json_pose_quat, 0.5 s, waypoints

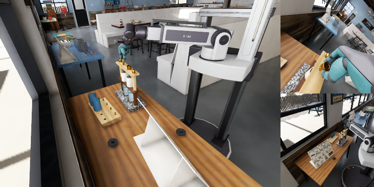R 421 -480 325, 2 -1 -100, -33 -94 0, 22, tips 15 28 122, 24 66 123, 7 66 123, -8 28 65, -17 31 57. Base. Camera 1076 343 683, -59 -60 -53, -69 72 -4
{"arm": {"position": [0.421, -0.480, 0.325], "rotation": [0.002, 0.986, -0.166, 0.012], "gripper": 0.022, "thumb": [0.015, 0.028, 0.122], "index": [0.024, 0.066, 0.123], "middle": [0.007, 0.066, 0.123], "ring": [-0.008, 0.028, 0.065], "little": [-0.017, 0.031, 0.057]}, "base": [0.000, 0.000, 0.000]}

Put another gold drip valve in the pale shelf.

{"arm": {"position": [0.420, -0.480, 0.311], "gripper": 0.008, "thumb": [0.017, 0.035, 0.121], "index": [0.023, 0.061, 0.123], "middle": [0.006, 0.063, 0.122], "ring": [-0.008, 0.029, 0.063], "little": [-0.017, 0.031, 0.058]}}
